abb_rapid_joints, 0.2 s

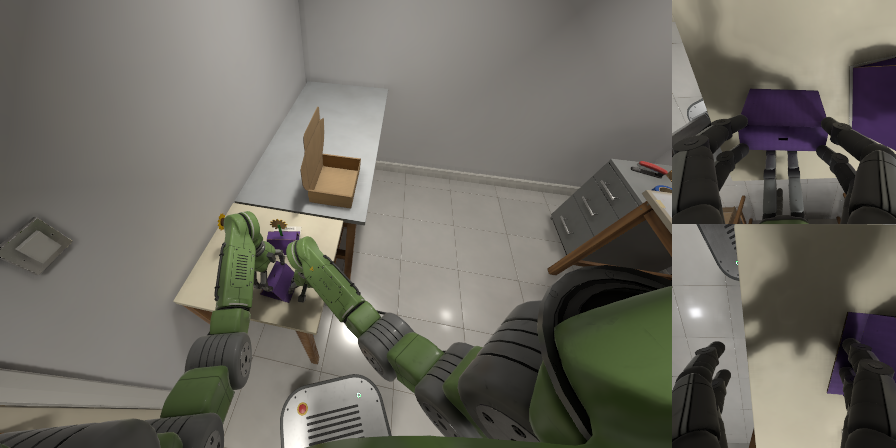R joints -28 2 28 60 144 110 103, 455 0 16, -1 -1 -100, 36 93 -2, 126, tips 18 -74 147, 18 74 147, -18 75 147, -18 -74 147. L joints -6 3 34 61 142 125 -64, 513 125 80, -5 -10 -99, 89 -46 0, 82, tips 18 49 146, 18 -49 147, -18 -50 146, -18 48 146. Torso joints 774. Base. Camera 102 -15 853, 59 -12 -80, -20 -98 0
T_ROB_R: MoveAbsJ [-28.1,2.4,27.6,59.6,144.0,109.9,103.4], vmax, fine, tool0;
T_ROB_R: g_MoveTo 126.1;
T_ROB_R: Set_thumb [18.4,-74.0,146.6];
T_ROB_R: Set_index [18.4,74.1,146.7];
T_ROB_R: Set_middle [-18.4,74.8,146.8];
T_ROB_R: Set_ring [-18.4,-73.7,146.7];
T_ROB_L: MoveAbsJ [-6.0,3.4,34.2,60.7,142.2,125.1,-64.0], vmax, fine, tool0;
T_ROB_L: g_MoveTo 81.8;
T_ROB_L: Set_thumb [18.1,49.0,146.5];
T_ROB_L: Set_index [18.4,-48.8,146.7];
T_ROB_L: Set_middle [-18.4,-49.7,146.0];
T_ROB_L: Set_ring [-18.4,47.6,146.3];
Set_torso [774.5];
Set_base [0.0,0.0,0.0];

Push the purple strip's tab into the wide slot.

T_ROB_R: MoveAbsJ [-28.6,3.6,26.9,57.8,142.5,110.3,103.7], vmax, fine, tool0;
T_ROB_R: g_MoveTo 116.4;
T_ROB_R: Set_thumb [18.4,-73.8,146.7];
T_ROB_R: Set_index [18.4,62.7,150.5];
T_ROB_R: Set_middle [-18.4,71.3,148.4];
T_ROB_R: Set_ring [-18.4,-73.6,146.7];
T_ROB_L: MoveAbsJ [-6.1,2.8,35.7,61.0,140.5,127.4,-65.3], vmax, fine, tool0;
T_ROB_L: g_MoveTo 82.5;
T_ROB_L: Set_thumb [18.1,49.2,146.5];
T_ROB_L: Set_index [18.4,-49.3,146.7];
T_ROB_L: Set_middle [-18.4,-48.7,147.0];
T_ROB_L: Set_ring [-18.4,49.7,146.9];
Set_torso [773.7];
